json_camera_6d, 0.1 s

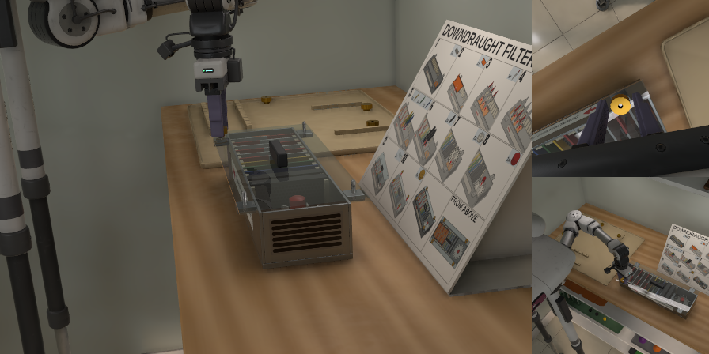R -79 -86 1365, 7 95 31, 11 -31 94, 34. Base. Camera 1232, -6 -95 -30
{"arm": {"position": [-0.079, -0.086, 1.365], "rotation": [-0.992, 0.028, 0.126, 0.111, -0.314, 0.943], "gripper": 0.034}, "base": [0.000, 0.000, 0.000]}

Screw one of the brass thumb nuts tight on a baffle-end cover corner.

{"arm": {"position": [-0.079, -0.085, 1.365], "rotation": [-0.908, 0.181, -0.378, -0.415, -0.253, 0.874], "gripper": 0.034}, "base": [0.000, 0.000, 0.000]}
